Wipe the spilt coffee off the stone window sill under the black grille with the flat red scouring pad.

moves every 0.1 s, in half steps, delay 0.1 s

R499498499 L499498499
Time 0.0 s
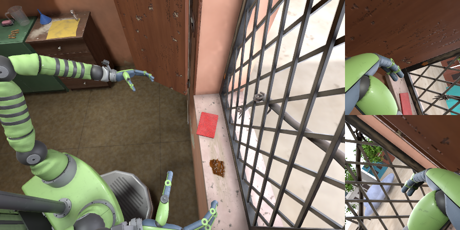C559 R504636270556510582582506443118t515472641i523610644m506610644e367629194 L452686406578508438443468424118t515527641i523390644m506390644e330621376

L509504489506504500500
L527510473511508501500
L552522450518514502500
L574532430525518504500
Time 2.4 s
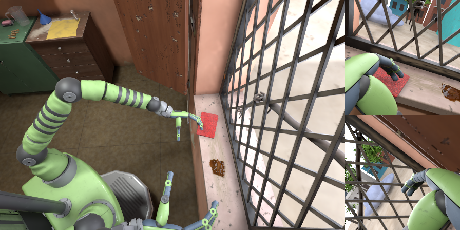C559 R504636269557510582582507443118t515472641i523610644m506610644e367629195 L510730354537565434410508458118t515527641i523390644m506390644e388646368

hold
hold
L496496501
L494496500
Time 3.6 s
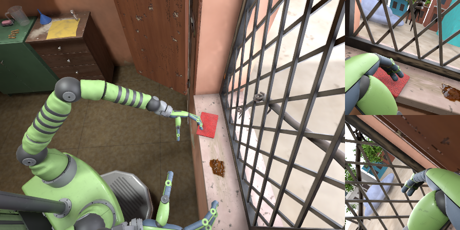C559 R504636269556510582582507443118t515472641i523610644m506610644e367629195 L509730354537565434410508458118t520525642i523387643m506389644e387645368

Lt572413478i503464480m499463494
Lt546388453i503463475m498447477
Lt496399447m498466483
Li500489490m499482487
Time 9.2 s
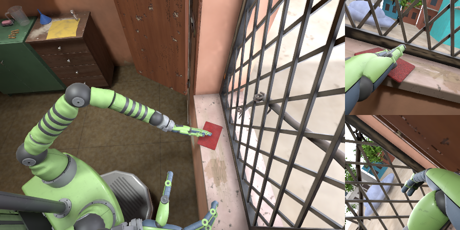C559 R504636269556510582582506443118t515472641i523610644m506610644e367629195 L510744344536565433408512462031t563378585i527338613m504326619e393653368

L489510572497490508500m487505504
L491510543
Lm487504504
Lm488505505
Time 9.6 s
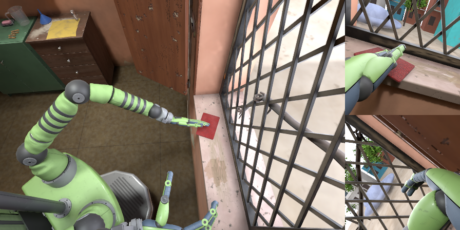C559 R504636269556510582582506443118t515472641i523610644m506610644e367629195 L510744353538566435410512459032t563378585i527338613m502324617e391654372

L493510501494498508500m489506506
Lm491508508
Lm491508507
L494496497
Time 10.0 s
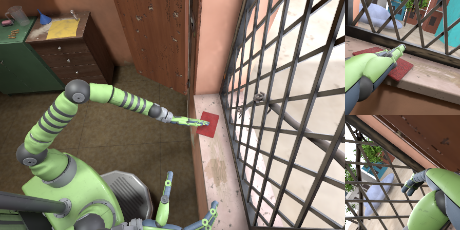C559 R504636269556510582582506443118t515472641i523610644m506610644e367629195 L510744354539566435410512459032t563378585i527338613m502324616e391654372

L496474498m492508507
L486446496m492508508
L471420494m495508508
L449408492m495504504
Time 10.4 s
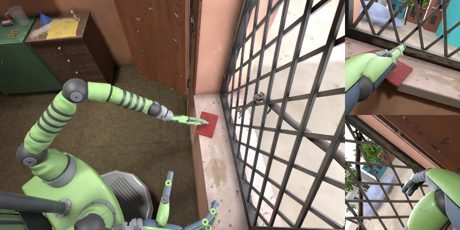C559 R504636270556510582582507443118t515472641i523610644m506610644e367629195 L508738354537566434410509458028t563378585i527338613m495332624e388649371

L428408489m507496497
L411420489m509494495
L400430488m509495495
L404442490
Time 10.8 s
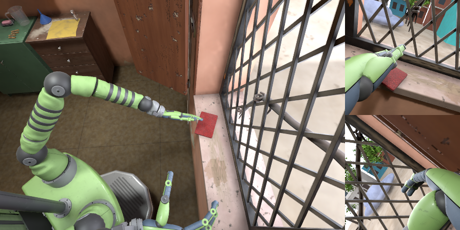C559 R504636269556510582582507443118t515472641i523610644m506610644e367629195 L496724352537565434410508458030t563378585i527338613m503327620e376636370

L413454490
L438470491
L463484495
hold
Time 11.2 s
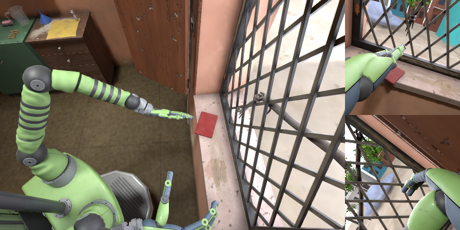C559 R504636269556510582582506443118t515472641i523610644m506610644e367629195 L484718351537565434410508458031t563378585i527338613m504327619e366629369

hold
hold
L499498499
hold
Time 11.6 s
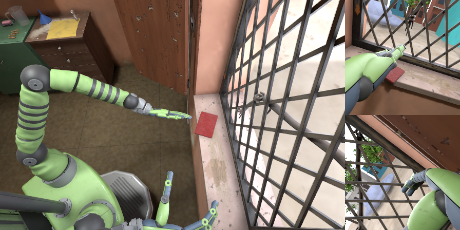C559 R504636269556510582582506443118t515472641i523610644m506610644e367629195 L484718351537565434410508458031t563378585i527338613m504327619e365629369

hold
L500498497
hold
hold
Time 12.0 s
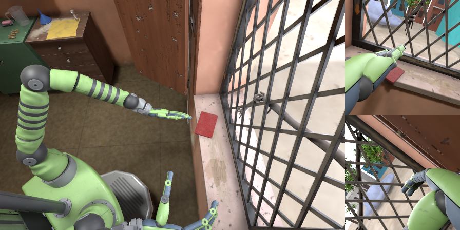C559 R504636270556510582582506443118t515472641i523610644m506610644e367629195 L484718351537565434410508458031t563378585i527338613m504327619e365629369

hold
hold
hold
hold
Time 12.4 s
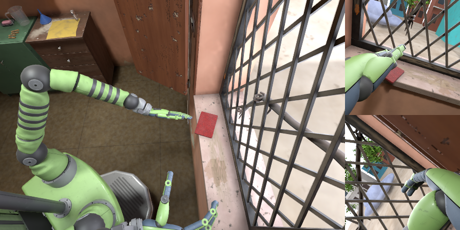C559 R504636269557510582582506443118t515472641i523610644m506610644e367629195 L484718351537565434410508458031t563378585i527338613m504327619e365629369

hold
hold
hold
hold
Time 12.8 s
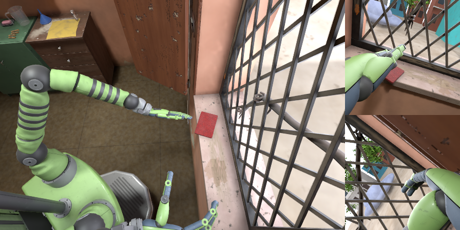C559 R504636269557510582582506443118t515472641i523610644m506610644e367629195 L484718351537565434410508458031t563378585i527338613m504327619e365629369

hold
hold
hold
hold
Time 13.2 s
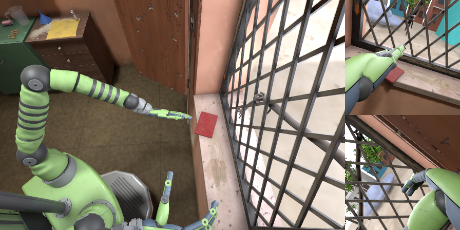C559 R504636269557510582582506443118t515472641i523610644m506610644e367629195 L484718351537565434410508458031t563378585i527338613m504327619e365629369

hold
hold
hold
hold
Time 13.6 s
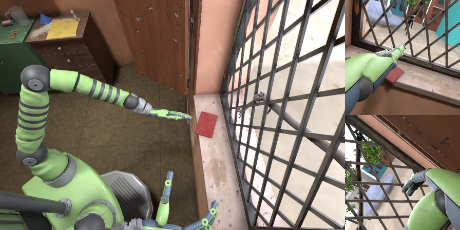C559 R504636269557510582582506443118t515472641i523610644m506610644e367629195 L484718351537565434410508458031t563378585i527338613m504327619e365629369

done
